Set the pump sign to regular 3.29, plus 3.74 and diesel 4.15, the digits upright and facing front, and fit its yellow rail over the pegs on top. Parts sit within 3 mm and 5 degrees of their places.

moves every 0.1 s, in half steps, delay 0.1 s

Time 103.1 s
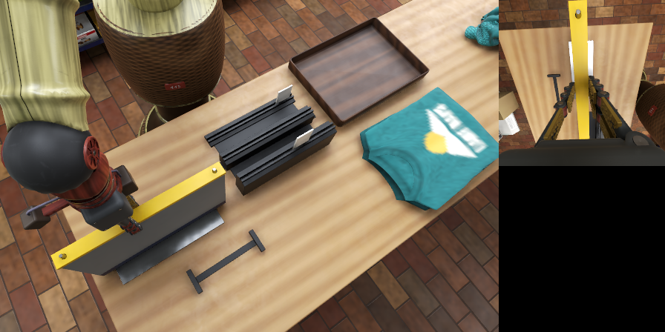C567 R451650282500600500445500584029e446528374

hold
hold
hold
hold
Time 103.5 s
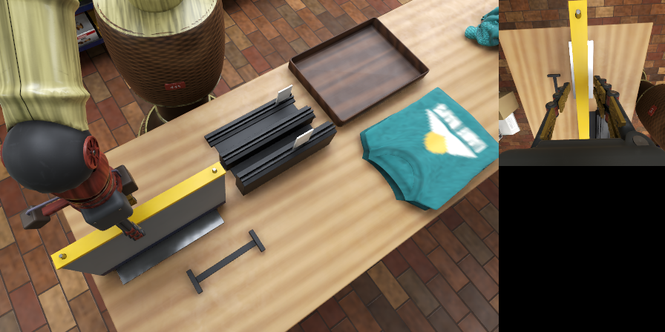C567 R451650282500600500445500584052e446528374

hold
R500486503
R500472503
R499454508
R499446518
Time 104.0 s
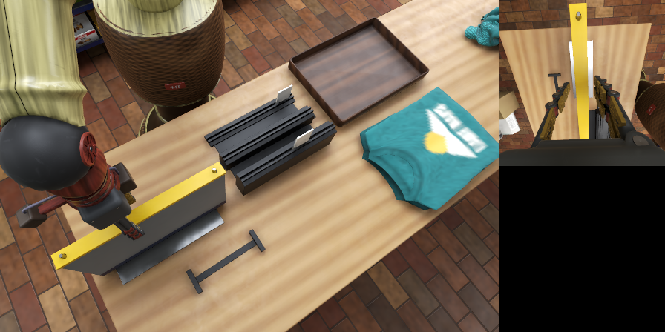C567 R451645283500600500445500584052e446526376

R496444542
R494450569
R493456592
R491460603
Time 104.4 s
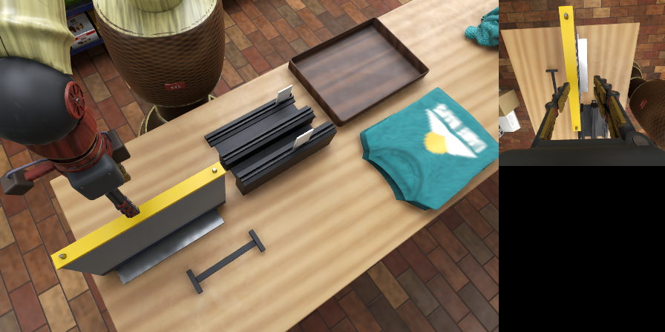C567 R451635295500600499445501584052e445518389

R491466606
R491472603
R493482592
R494490576
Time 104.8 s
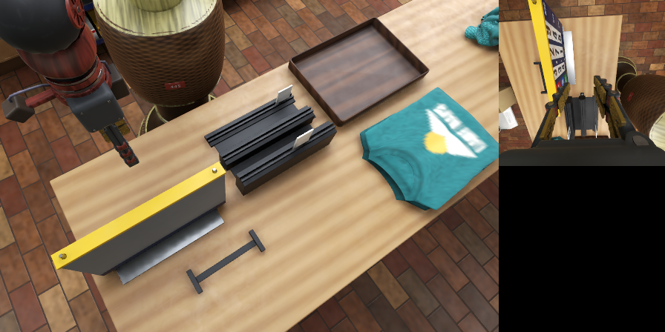C567 R449630315500600498445501584052e444510408

R495498551
R497502530
R497502512502502499500
hold
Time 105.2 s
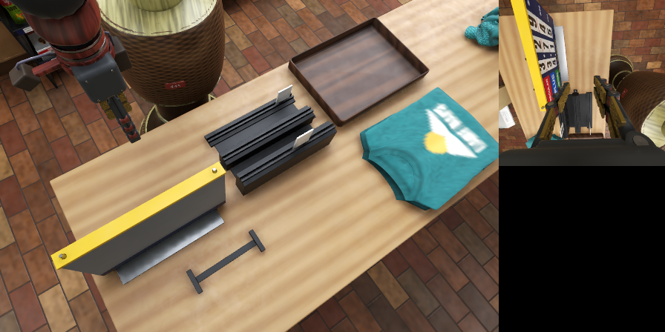C567 R449630322500600499446501584052e444509414

R498498504
hold
hold
hold
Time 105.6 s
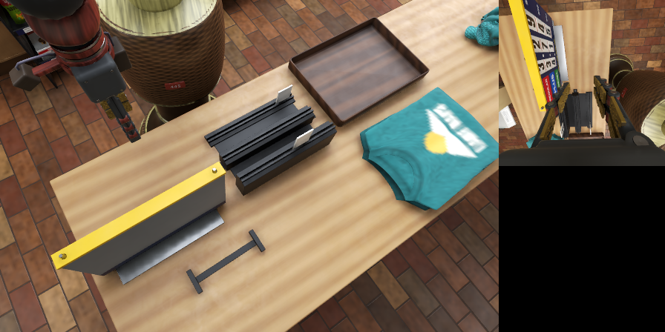C567 R449630322500600499446501584052e444509414

hold
hold
hold
hold
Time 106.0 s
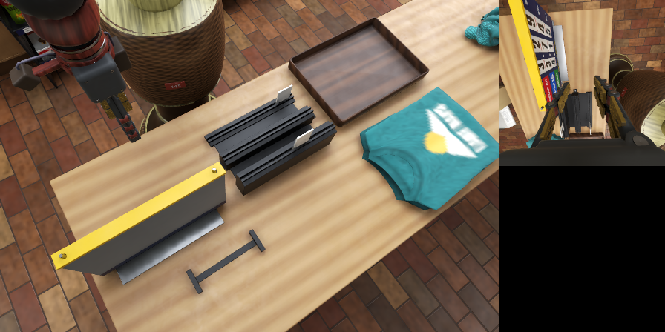C567 R449630322500600499446501584052e444509414

hold
hold
hold
hold
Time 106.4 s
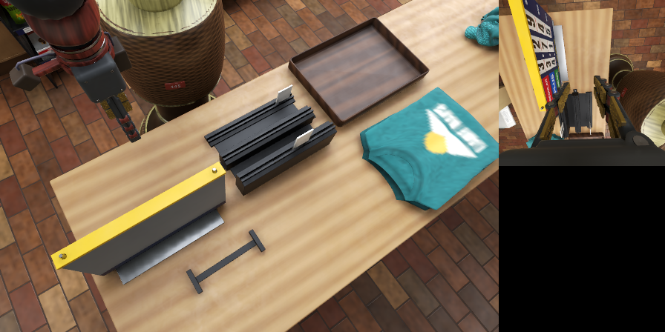C567 R449630322500600499446501584052e444509414

done
